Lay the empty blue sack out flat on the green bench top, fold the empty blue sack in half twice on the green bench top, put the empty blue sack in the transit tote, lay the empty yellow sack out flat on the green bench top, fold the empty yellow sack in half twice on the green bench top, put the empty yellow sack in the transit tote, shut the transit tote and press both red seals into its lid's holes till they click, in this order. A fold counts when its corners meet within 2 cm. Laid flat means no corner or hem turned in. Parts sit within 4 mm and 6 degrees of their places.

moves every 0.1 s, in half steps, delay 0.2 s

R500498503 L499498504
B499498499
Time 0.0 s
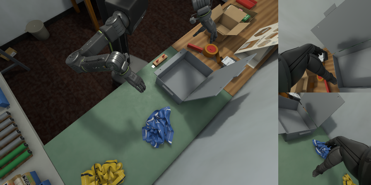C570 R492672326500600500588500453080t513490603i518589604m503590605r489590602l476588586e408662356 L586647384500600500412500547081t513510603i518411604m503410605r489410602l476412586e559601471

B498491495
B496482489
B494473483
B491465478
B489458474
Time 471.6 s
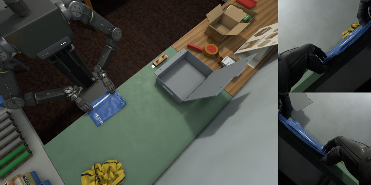C570 R406739308556569455554428457013t514532602i518557605m504559604r489558602l477558592e307691310 L441739339538569438463572559023t513476604i518440605m504440605r490441602l477442592e450690437

Lt500494498i500503499m500502499r500505500l500503500
Rt500502500i500495499m500498500l500498500 Lt500501500i500501500r500502500l500501500
Ri499494500r500499500 Lt500497499i500503499m500502499r500504499l500503500
R499500501499500499500m500498500l500498500 Lt501494498i500505499m500503499
R499498501494500494500t500502500i499494499m500497500 L497500503493500496500t501490497i500507498m500504499
R496496501490500487500t500503499i500493498r500499500l500498500 L497498503487500490500
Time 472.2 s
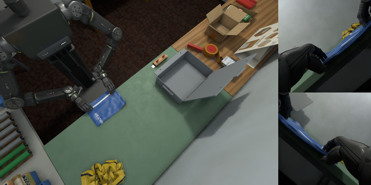C570 R406739308556569455554428457009t514535602i518556605m504557605r489557602l477555592e307691310 L441739339538569438463572559019t513474604i518443605m504443605r490444603l476445592e450690437

R494496503487500482500m500497499l500498500 L496496504481500488500r500503500
R494494506484500479500t500503499i500494499 L494494506479500488500
R494496506484500479500r500499500 L494494509477500486500
R494496506484500479500l500499500e502516527 L493496507477500486500t500498500m500501500r500502500e475516500
R496498504487500482500t500503499i500496499m500498500e498516528 L494498506481500488500t500498500l500501500e472516503
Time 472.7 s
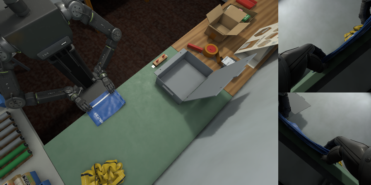C570 R406738308562562451548421461005t514536602i518552604m504554604r489556602l477552592e308692312 L441738339541562433467579553007t514466602i518448604m504446604r490447602l476447592e449691437

R496498504490500487500i500496499l500499500 L496500504487500490500i500502500e475514506
Rr500499500 Lt500498499i500503500m500501500r500501500
Rt500504499l500499500 Lt500497499m500502500r500502500l500501500
Ri500496499
Li499503499l500501500
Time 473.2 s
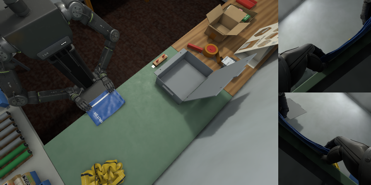C570 R405737308568550447539414469003t514536602i518551605m504553604r489555602l477551592e308694316 L440737340545550427474586543004t514465602i518449604m504447604r490449602l476448592e444694437

Rm500498500r500499500l500499500 Ll500501500
Ri499495499 Lm500501500r500501500
Rt500504499 Lt500496499
Rl500499500
Rt500505498i500495498m500498499r500499500
Rt500506498i500494498l500499500 Li500504500m500502500l501501500
hold
Lt500496499i500505499r500502499
Lt500495498m500503499l500502500
R499490499504500504500 L500490500504500504500t500494498i500505498r500503500
R503468494512500514500 L506468497514500511500r500502500
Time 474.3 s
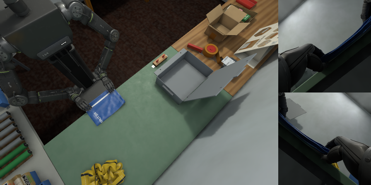C570 R405737308568550446539413469003t513536602i517551605m503552605r489552602l477549592e308694316 L440737340546550426474587543003t513465603i517450605m504449605r489452602l477450592e444694437

R506444491520500525500 L507444493527500518500
R510426490526500533500 L510426490534500522500
R512418487528500538500m500498499 L511416486539500523500
R515412484528498538500 L515410484540500525500
R519406480529498536500 L518406478539502526500
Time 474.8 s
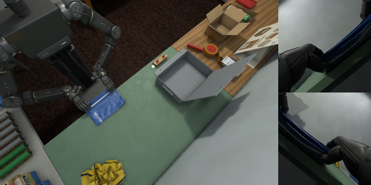C570 R406731307562562451548421461002t514536602i517551605m504552605r489552602l477549592e304691313 L441731339542562433467579552002t514465602i517450605m504450605r489453602l477452592e448691441

R522402477529498536500 L521404476539502526500e559460473
R525400474529498536500 L524400473540502525500e563458455
R526398473529498539500r500499500 L525398471541502526500e565456438
R526402475528498538500 L525402471540502525500e560456432
R522414480525498532500 L519414477534502522500
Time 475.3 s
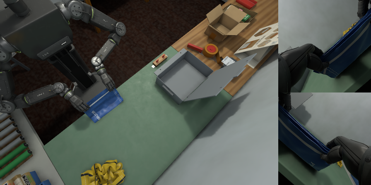C570 R410713303541585467566447446002t514536603i517551605m503552604r489552602l477549592e305685303 L446712334528585455454553572002t514465603i517450605m504450605r489453602l477452592e458683439

R518426484519498527500e559460451 L515426481529502516500
R518436490517496522500e562412421 L511434483524502515500e555434437
R517432486516498521500e568362401 L511430483523502514500e581382428
R517422480514500520500e565330398 L517422480521500512500e592340425
R515412473514502520500m500498500e557332421 L522412480521500512500e578330434
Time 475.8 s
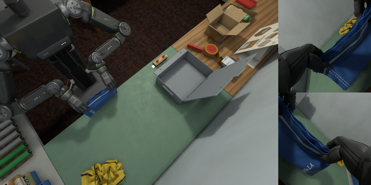C570 R414697300524595482575470441002t514536603i517550605m503552604r489551602l477549592e316676291 L449697330515595474450530581002t514465603i517450605m504450605r489453602l477452592e467675427

R516396471515502522500e550340443 L527396481523498514500e557334444
R521380473516500524500e546344461 L526380478524498515500e539344451
R524368473517500525500r500499500l500499500e543342475 L526368475526498517500e522348452
R525366474519500524500m500498499e538344489 L525364474526500517500e511360457
R518394481516500518500e527380498 L517394480520500514500e502392472
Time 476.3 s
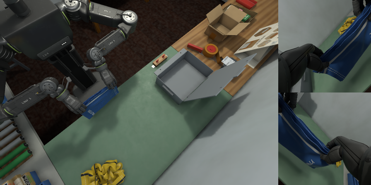C570 R418679294510599492578487439002t514536603i517550605m503551605r489551602l477549592e328645276 L453679326507599489448513584002t514465603i517450604m504450605r489453602l477452592e481645414

R510434490 L508434489
hold
R499490501501500501500 L499490501
hold
hold
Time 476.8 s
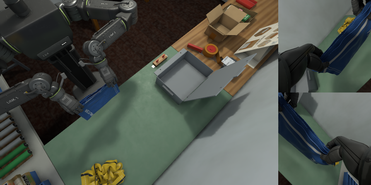C570 R421663291501600500579500438002t514536603i517550605m503551605r489551602l477548592e332624274 L455663323500600500447500585002t514465603i517450604m504450604r489453602l477452592e482626408

hold
hold
hold
hold
hold
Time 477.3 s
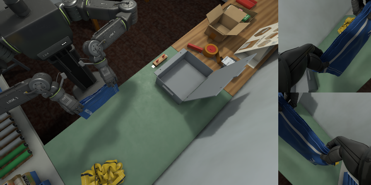C570 R421663291500600500579500438002t514536603i517550605m503551605r489551602l477548592e332623274 L456663323500600500447500585002t514465603i517450604m504450604r489453602l477452592e482625408

hold
hold
hold
hold
hold
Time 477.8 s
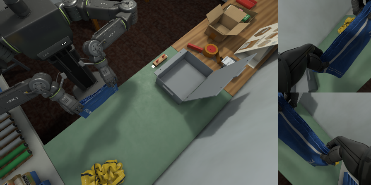C570 R421663291500600500579500438002t514536603i517550605m503551605r489551602l477548592e332624274 L456663323500600500447500585002t514465603i517450604m504450604r489453602l477452592e482625408

B500501500
B501505500
B502511500
B504519500
B505527500
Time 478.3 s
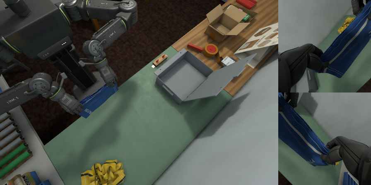C570 R421663292501600500579500438002t514536603i517550605m503551605r489551602l477548592e333624275 L456663323500600500447500585002t514465603i517450604m504450604r489453602l477452592e483625409

B506534501
B507541501
B509547501
B510552500
B511557501
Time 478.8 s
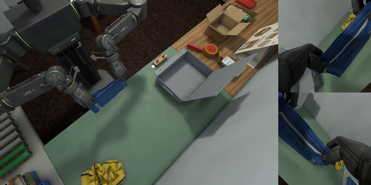C570 R436663301500600500579500438002t514536603i517550605m503551605r489551602l477548592e346624282 L471663332500600500447500585002t514465603i517450604m504450604r489453602l477452592e495626417

B511562501
B512566501
R501498504 B513569501
B513571501
B513572501
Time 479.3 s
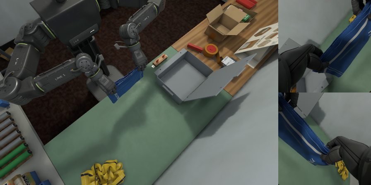C570 R463663317500600500579500438002t514536603i517550605m503551605r489551602l477548592e372624298 L498663349500600500447500585002t514465603i517450604m504450604r489453602l477452592e521626432

B513573501
B514573501
B513572500
B513570500
B512567501
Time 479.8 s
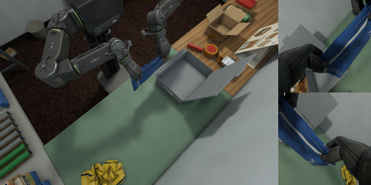C570 R496663337500600500579500439002t514536603i517550605m503551605r489551602l477548592e405624318 L531663369500600500447500585002t514465603i517450604m504450604r489453602l477452592e553625453

B512563501
B511559501
B510554501
B509549501
B508543501
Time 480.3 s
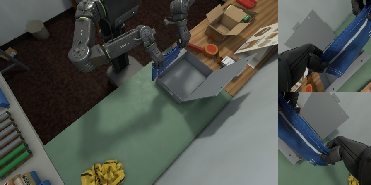C570 R525663355500600500579500439002t514536603i517550605m503551605r489551602l477548592e434624335 L559663387500600500446500584002t514465603i517450604m504450604r489453602l477452592e583625471

B507537500
B505529500
B504522500
B503514500
B502507500
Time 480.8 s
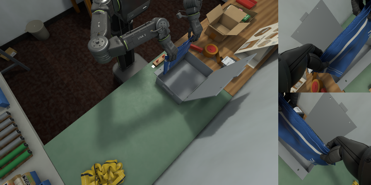C570 R542663366500600500579500439002t514536603i517550605m503551605r489551602l477548592e452624347 L577663398500600500446500584002t514465603i517450604m504450604r489453602l477452592e601625482

hold
hold
hold
hold
hold
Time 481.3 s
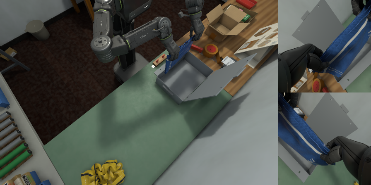C570 R544663366500600500579500439002t514536603i517550605m503551605r489551602l477548592e456624349 L578663398500600500446500584002t514465603i517450604m504450604r489453602l477452592e604625484

R507532496e506500500 L508532494e499500499
R514564488500502500500e513496501 L515564484500502500500e499498496
R514594486e517502503 L518594481e500508492
R511604488e518520501 L517606486e498522493
R506610494e517540500 L508610494e500538492
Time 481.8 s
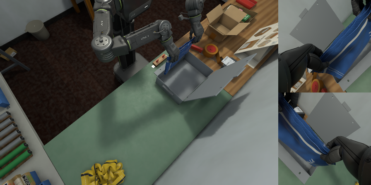C570 R545669365500600500579500439002t514536603i517550605m503551605r489551602l477548592e456623349 L580669397500600500447500585002t514465603i517450604m504450604r489453602l477452592e604625484

R500612500e514552500 L501612499e497550489
R500612500 L500612500e496556487
R504610496500500500500 L504612496
R517602480e523564508 L518604481500502500500
R532594464500500503500 L533594465501502501500
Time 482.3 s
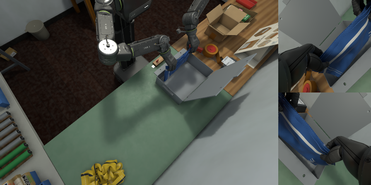C570 R547688364500600500579500438002t514536603i517550605m503551605r489551602l477548592e459630349 L582688395500600500447500585002t514465603i517450604m504450604r489453602l477452592e604632482

R544586451501500504500 L544586451506500503500
R551582444503500506500 L551582444506500503500
R554578441506500506500 L553578440507500504500
R554576441506500506500 L554576441506500506500
R551570444506500506500 L551570444507500504500
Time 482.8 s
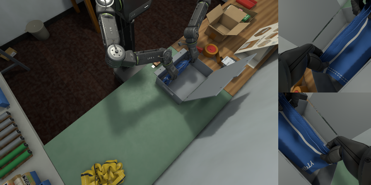C570 R554709356497600502579504438002t514536603i517550605m503551605r489551602l477548592e465640351 L589709387498600504448496585002t514465603i517450604m504450604r489453602l477452592e601641476

R549566447506502508500 L549566447507500504500
R547562448506502508500 L546562450509500506500
R546560452506502508500 L544560451509498506500
R542556457504500507500 L540556455507498504500
R535550464504500504500 L533550463506500503500
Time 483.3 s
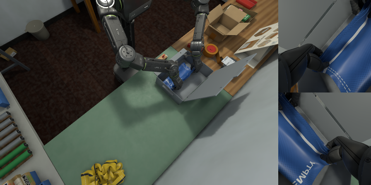C570 R563724345490599507578512439002t514536603i517550605m503551605r489551602l477548592e477648356 L599724376494599510448488585002t514465603i517450604m504450604r489453602l477452592e595649464

R521534476 L521534476
L510518487500500500500
Rr500499500
R499504501
hold
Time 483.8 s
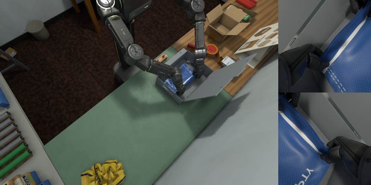C570 R569731339488599510578516439002t513536603i517551605m503552605r489551602l477548592e488654363 L604732370492599514448484584002t514465603i517450604m504450604r489453602l477452592e587655453

hold
Rm500497499
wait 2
R499502501499500499500t500502499i500496498m500499499r500501500l499502500 L499498501499500499500t500497499i500502500m500499500r500498500l500498500
R501502499496500496500t500492501i500503500m500505500r500507500l500507500 L501498499494500497500t499507501i500495501m500494501r500492500l500494500
R503502497493500493500t500482502i500510500m500510500r500511500l498514500 L503498497491500494500t499516502i500489501m500489501r500486500l499486500
R506500497493500490500t500480502i500511500m500510500r500511500l500511500e497498500 L504496496490500493500t499518501i500488500m500489500r500489500l500489500
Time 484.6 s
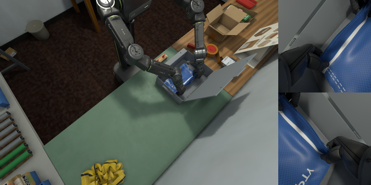C570 R569731339488599510578515439003t513536602i517551605m503552605r489550602l477548592e488654363 L604732370492599513448485584003t514465603i517450605m504450605r489453602l477452592e587655453

R506496497493500490500t499482501l500508500 L503496497490500493500t499514501r500491500l501492500
R504494496493500490500t499492500l501506500 L503496497489500495500r500495500l501494499
R503496494490500487500t500498500 L506498497487500493500t500502500m500499500
R506496491490500485500 L508498494484500490500
R508498489486500480500 L513498490480500486500
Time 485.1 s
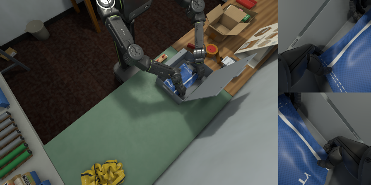C570 R570732337493600505578508438035t513515604i517562605m503563605r489563602l477562592e487654362 L605732369496600507448492585033t513484604i517438605m504438605r489438602l477438592e588655455

R511496486483500478500 L512496487476500485500
R511474488484500479500 L511474488477500486500e509498511
R507442493490500485500 L508442491484500490500e519476515
R503404497 L503404497e531448519
R496376504500500500500e478428465 L496376504500500500500
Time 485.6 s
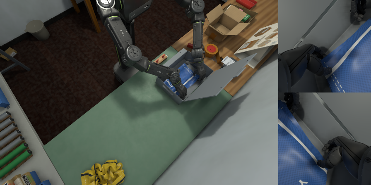C570 R573731334505600495578493438034t513516604i517562605m503563605r489563602l477565592e485655361 L608731366504600494448507585033t513483604i517437605m504438605r489437602l477435591e589657457

R482364519503500506500e471418464 L481364520506500503500
R465366539506500508500e460414464 L465366539509500506500
R447376558507500510500e451422467 L447376558510500507500
R435386570507500510500e440430470 L435386570510502507500
R428392578509498511500e440436476 L428392578511502508500
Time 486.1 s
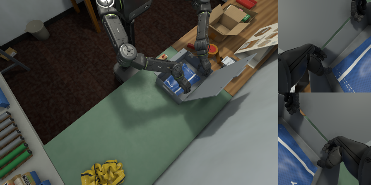C570 R572709336507600494578491438034t513516604i517562605m503563605r489563602l477565592e478643355 L607709367505600492447509584033t513483604i517437605m504438605r489437602l477435591e596644463

R425396581509498511500e444438480 L425396581511502508500
R439420566 L439418566510500507500
R461452543504500507500
L483478520
R494494506 L494494506
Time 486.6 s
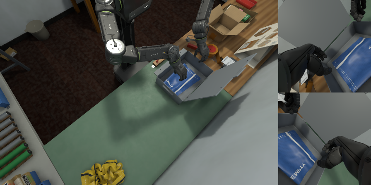C570 R559688350502600498578497438034t513516604i517562605m503563605r489563602l477565592e466630350 L594688381501600498447503585034t513483604i517437605m504438605r489437602l477435591e602632475

hold
hold
hold
hold
R497498503 L496498504
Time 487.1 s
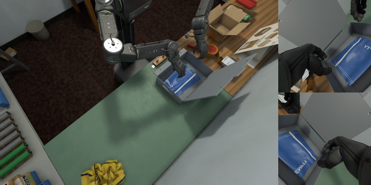C570 R557686352500600500578500438034t513516604i517562605m503563605r489563602l477565592e465628350 L592686383500600500447500585034t513483604i517437605m504438605r489437602l477435591e603630476

R497498503
hold
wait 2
L519526483500494500500t500497500i500503500m500503500r500504500l500504500
L542554462500488500500t500496500i500501500m500501500
L561578445500484500500t500492499i500503500m500501500r500503500
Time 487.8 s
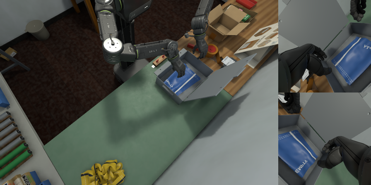C570 R557685353500600500578500438034t513516604i517562605m503563605r489563602l477565592e465628350 L592685384500600500447500585034t513483604i517437605m504438605r489437602l477435591e603630476

L568586438499482499500t500501500i500499500
L568590441499480499500t500497500i500502500m500501500
L564596445499480499500t500502500e461552429
L552604455497484497500t500498500i500501500m499500500
L538614467499490496500t500494499i500503500m500502500
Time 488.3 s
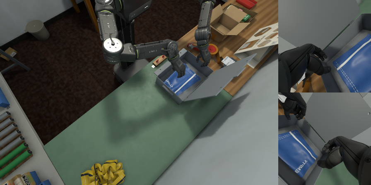C570 R557685352500600500578500438034t513516604i517562605m503563605r489563602l477565592e465628350 L602699374499600500439499580028t513480604i517439605m504439605r489440602l477439591e599638467

L522624483t500502500i500500501m500501500
L510624493
L503604500i500499500
L500580503
L500558503
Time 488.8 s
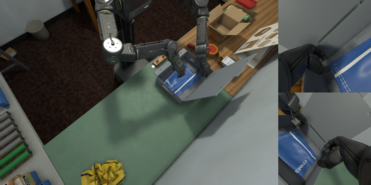C570 R557685353500600500578500438034t513516604i517562605m503563605r489563602l477565592e465628350 L610721367500600500434499575025t513479604i517441606m504441605r489440602l477439591e590650456

L497546503
L497530503
hold
hold
L500506503r500502500l500502500
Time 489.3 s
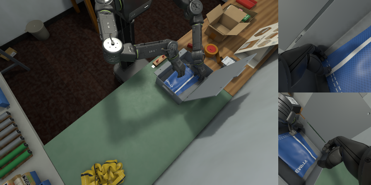C570 R557685353500600500578500438034t513516604i517562605m503563605r489563602l477565592e465628350 L610734367500600500434500575027t512480604i517441605m504441605r489440602l477439591e585658453

Lt500496500i500503500m500501500r500505500l500505500
Lt501491499i500505499m500502500r500505500
Lt501489498i500506499
Lm500502500r500503500l500503500
Lt501490497i500506498m500503499
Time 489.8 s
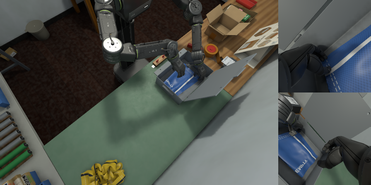C570 R556685353500600500578500438034t513516604i517562605m503563605r489563602l477565592e465628350 L610734367500600500434500575024t512479604i517443605m504442605r489444602l477443591e585658453

L500504500t502482494i500511497m500506499r500502500l500502500
L501504499t502478492i500514496m500507498
L501502499t502483493m500506498r500502500l500502500
L501502499t501488495i499510497m500505499r500503500l500503500
L501500499i499511497r500504500l500504500
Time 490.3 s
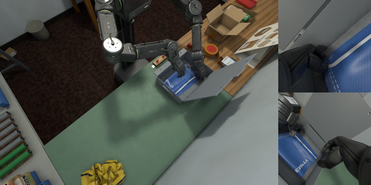C570 R557685353500600500578500438034t513516604i517562605m503563605r489563602l477565592e465628350 L610735367501600500434501575000t514461599i518450603m504448603r489448602l477446591e584659453

L503500500t501490496m500503500r500504500l500504500
L503502500t501493497i500510497r500504500l500503500
L503502500t501496499i500507498m500501501l500503500
Lt500500501i500505499r500503500
L500494503t500503502i499503499m500499501l500502500
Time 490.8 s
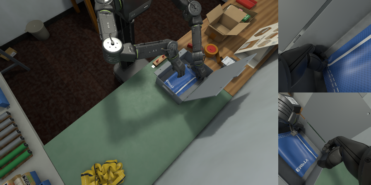C570 R556685353500600500578500438034t513516604i517562605m503563605r489563602l477565592e465628350 L611735366501600500434501575000t514460600i518452604m504452603r489452603l477451591e583659451

L500478503t499505502i499502499m500499501l500502500e510482501
L500454503t499506503i500502500r500501500
R500498503 L500426503t500505502i500501500
L497404506t500504502m500499501
L496384507m500500501r500501500l500501500
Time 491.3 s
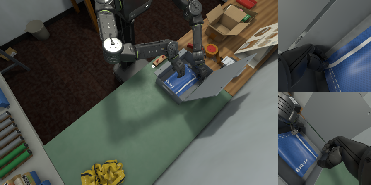C570 R557686352500600500578500438034t513516604i517562605m503563605r489563602l477565592e465628350 L611732365501600500434501575000t513465602i517452604m504452604r489455603l477454591e585657452

L489372512e540430530
L475368523500506503500t500503500i500497500m500499500r500497500l500498500e543428542
L457376539501512501500t500504500i500496501m500497500r500491500l501494500e545428557
L437390556501518501500e544436570
L425402569501522501500r500495500l500494500e540444574
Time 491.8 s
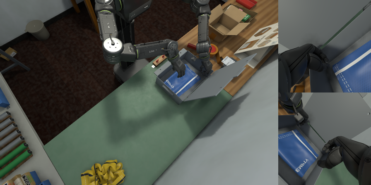C570 R557685353500600500578500438034t513516604i517562605m503563605r489563602l477565592e465628350 L610711367501600499434501575005t513469604i517452605m504451605r489456603l477455591e593645458

L418408576501524501500e532450570
L423422571501520501500e525460563
L447448549501514501500l500499500e515472542
L471474527
hold
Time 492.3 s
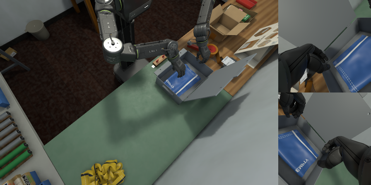C570 R557685353500600500578500438034t513516604i517562605m503563605r489563602l477565592e465628350 L597691379501600499445501583012t513473604i517449606m503448605r489448603l477447591e601633472

hold
hold
hold
B500498500
B500493500
